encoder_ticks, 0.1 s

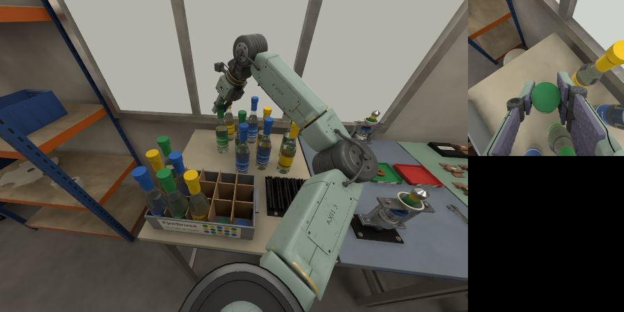R joints 41 98 -60 89 -82 85 1, 815 128 238, 35 45 -82, 79 -61 0, 30. Torso joints 612. Base. Head 6 42. Camera 240 9 508, 74 8 -67, 11 -99 0
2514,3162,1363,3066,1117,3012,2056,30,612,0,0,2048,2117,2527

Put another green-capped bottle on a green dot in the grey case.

2507,3195,1410,3043,1157,3060,2041,1,611,0,0,2048,2116,2526
